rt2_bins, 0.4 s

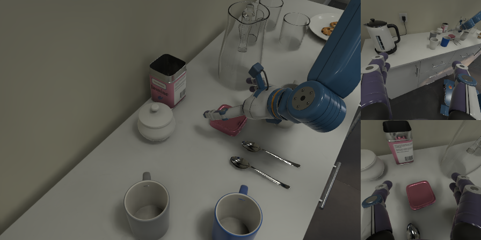R 477 -527 933, 32 -75 -57, -88 -46 11, 122, tips 0 -70 146, 12 69 147, -12 69 147. L 629 334 1126, 31 -88 -36, -94 -34 3, 126, tips 0 75 145, 12 -74 147, -12 -74 147. Camera 697 -30 1436, -13 -66 -74, -98 19 1

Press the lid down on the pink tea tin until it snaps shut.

0 126 128 127 128 128 126 9 128 128 128 128 128 128 128 128 128 128 128 128 128 128 128 0 128 128 128 128 128 128 128 128 128
